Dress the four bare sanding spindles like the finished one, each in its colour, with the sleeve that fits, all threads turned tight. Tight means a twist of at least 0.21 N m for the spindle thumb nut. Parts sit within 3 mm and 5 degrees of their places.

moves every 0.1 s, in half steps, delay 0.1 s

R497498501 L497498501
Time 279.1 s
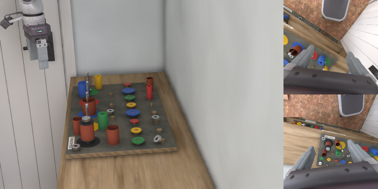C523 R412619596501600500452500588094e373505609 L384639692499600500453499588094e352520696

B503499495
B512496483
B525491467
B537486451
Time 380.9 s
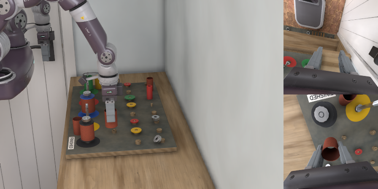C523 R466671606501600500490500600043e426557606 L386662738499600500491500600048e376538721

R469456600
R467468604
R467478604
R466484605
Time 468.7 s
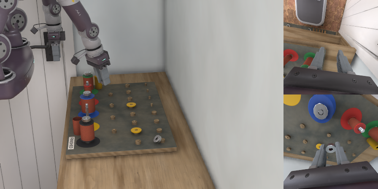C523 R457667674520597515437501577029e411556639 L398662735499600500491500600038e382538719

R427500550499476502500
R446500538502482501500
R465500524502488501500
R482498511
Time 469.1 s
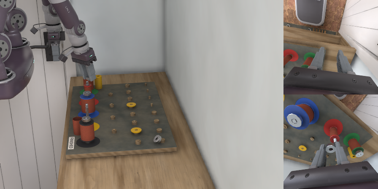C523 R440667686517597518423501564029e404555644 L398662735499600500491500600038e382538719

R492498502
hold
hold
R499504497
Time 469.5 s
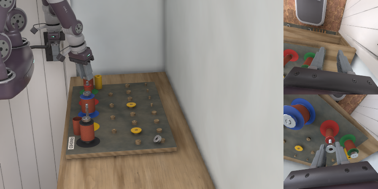C523 R437667688516597519422500562029e403555645 L398662735500600500491500600038e382538719

R499510497
R498510496
R498508496
R498510496
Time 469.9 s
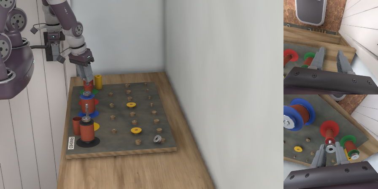C523 R437668688516597519422500562029e403556645 L398662735500600500491500600038e382538719

R499512497
R498512499
R498510499
hold
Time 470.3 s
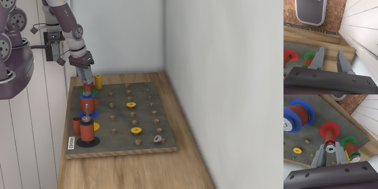C523 R437671688516597519422501562029e404558646 L398662735500600500491500600038e382538719

hold
hold
R498498499
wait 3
R498498499500500500510
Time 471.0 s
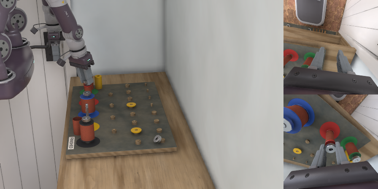C523 R437671688516597519422501562029e404558647 L398662735500600500491500600038e382538719

hold
hold
hold
hold
R499502497492500507500
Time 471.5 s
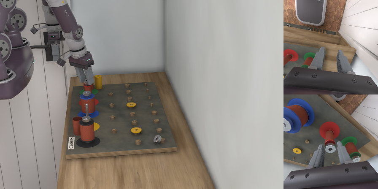C523 R437671688516597519422501562039e404558647 L398662735500600500491500600038e382538719

R499502497482500515500
R499502497475500520500
R498500496475496520500
R498500496481468512500
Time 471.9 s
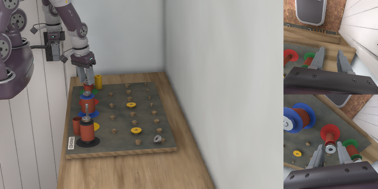C523 R437672688507599508422500562039e406560650 L398662735500600500491500600038e382538719

R499498497492430507500
R499498497499408502500
R498498496500402500500
R498498499500400500500
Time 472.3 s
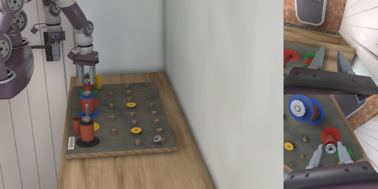C523 R437672688500600500406500533039e408562652 L398662735500600500491500600038e382538719

R498500499500402500500
R498500499500402500500
R499498497501402498500
R499498497501402498500
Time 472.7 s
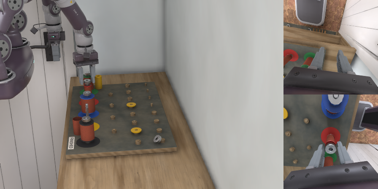C523 R437672688500600500411500455039e408563652 L398662735500600500491500600038e382538719

R499498497500402500500
R498498496500400500500
R499498497500402500500
R498498499500400500500
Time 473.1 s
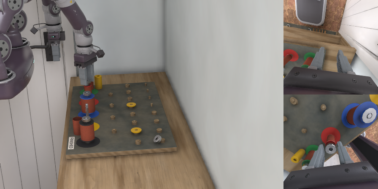C523 R437672688501600500462501408039e408562652 L398662735500600500491500600038e382538719

R498498499500402500500
R498498499500402500500
R499498497500408500481
R499498497500472500500
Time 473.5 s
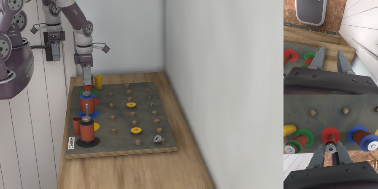C523 R437672688501600500532500405039e408562652 L398662735500600500491500600038e382538719

R498500499500556500500
R498500499500608500500
R498500499501622498500
R499500497501622498500
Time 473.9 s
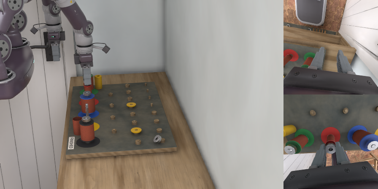C523 R437672688500600500512500401029e408562652 L398662735500600500491500600038e382538719

R499500497500622500500
R499500497500624500500
R498500499500622500500
R498500499501622498500
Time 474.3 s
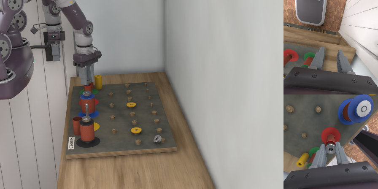C523 R437672688501600500431500428029e408562652 L398662735500600500491500600038e382538719

R498500499501620498500
R498500499502622501500
R498498499502624501500
R499498497501622498500
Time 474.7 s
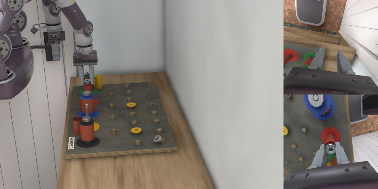C523 R437672688500600500400500508029e408563652 L398662735500600500491500600038e382538719

R499498497501624498500
R499498497501622498500
R498498499500622500500
R498498499500622500500
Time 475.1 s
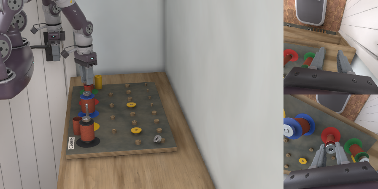C523 R437672688501600500443500582029e408562652 L398662735500600500491500600038e382538719

R498498499501620498500
R498498499501596498500
R498498499500564500500
R498498499500548500500
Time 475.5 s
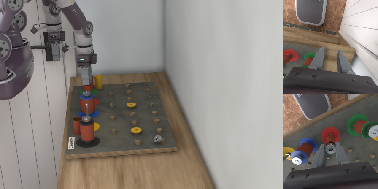C523 R437672688501600500519500598029e408563652 L398662735500600500491500600038e382538719

R498498499500542500500
R498498499500540500500
R498498499501542498500
R498498499501566498500
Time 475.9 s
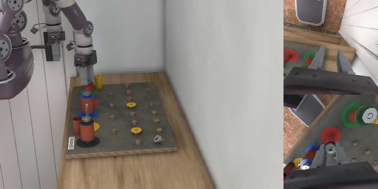C523 R437672688500600500550500587029e408563652 L398662735500600500491500600038e382538719

R498498499500596500500
R498498499502616501500
R498500499501622498500
R498500499501624498500
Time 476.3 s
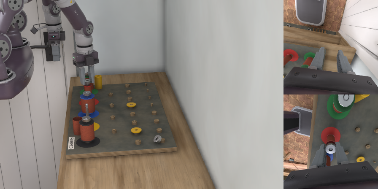C523 R437672688500600500586500551029e408563652 L398662735500600500491500600038e382538719

R498498499501620498500
R498498499501580498500
R499498497501536498500
hold
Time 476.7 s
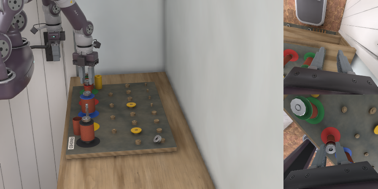C523 R437672688500600500594500466029e408563652 L398662735499600500491500600038e382538719

hold
R498498499500454500510
R498498499500408500500
R498498496500388500500
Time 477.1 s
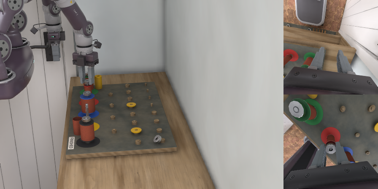C523 R437672688500600500596500473039e408563652 L398662735500600500491500600038e382538719

R498500496500388500500
R499500497500386500500
R499498497500388500500
R499498497500386500500
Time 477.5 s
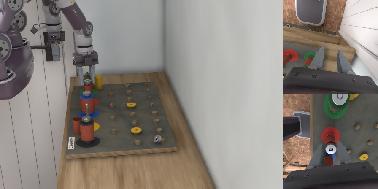C523 R437673688501600500586499551039e408563652 L398662735500600500491500600038e382538719

R498498499500388500500
R498498499500386500500
R498498499500386500500
R499498497500388500500
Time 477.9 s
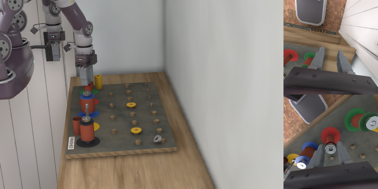C523 R437672688501600501521499598039e408562652 L398662735500600500491500600038e382538719

R499498497499388502500
R499498497500386500500
R498500499500388500500
R497500498500386500500
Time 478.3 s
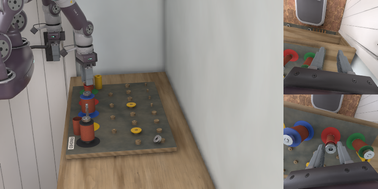C523 R437672688500600501444500583039e409562652 L398662735500600500491500600038e382538719

R499498497500386500500
R499498497500388500500
R499498497498388499500
R498498499498388499500
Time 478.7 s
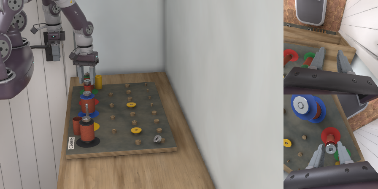C523 R437672688500600501401500515039e409562652 L398662735500600500491500600038e382538719

R498498499500386500500
R498498496500388500500
R498500496500388500500
R499498497500388500500
